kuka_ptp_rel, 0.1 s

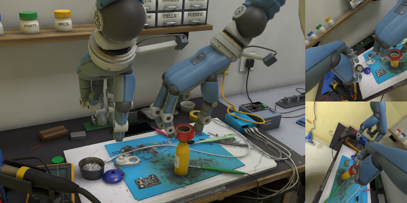R joints 121 -6 42 106 29 8 -90, 510 189 166, 10 0 -100, 20 98 2, 53, tips 27 34 198, 42 112 200, 11 114 200, -18 69 90. L joints 147 15 -14 138 -16 30 -5, 516 387 211, 0 0 -100, -100 0 0, 56, tips 26 -34 198, 42 -116 200, 11 -116 200, -19 -65 106. Torso joints 325. Camera -136 594 584, 82 -39 -42, -42 -91 3

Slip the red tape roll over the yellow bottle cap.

R: PTP_REL {A1 -1.42, A2 0.27, A3 0.16, A4 -0.34, A5 0.34, A6 0.75, A7 -1.39}
R: GRIP(38.2)
L: GRIP(56.3)
